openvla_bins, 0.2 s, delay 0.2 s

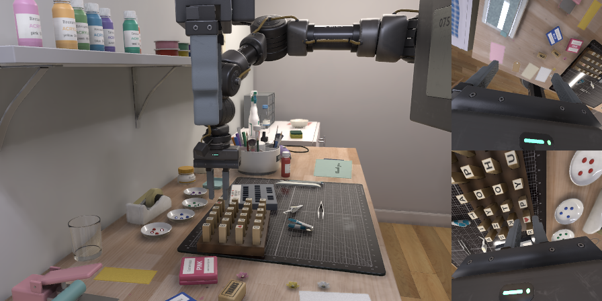R -18 109 929, 2 98 21, -98 -2 18, 24. L -16 -47 376, 2 98 22, 2 -22 98, 110. Base. Camera 1106, -2 -98 -22

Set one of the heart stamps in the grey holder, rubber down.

128 140 132 128 128 128 55 128 128 128 128 128 128 255 128 128 128
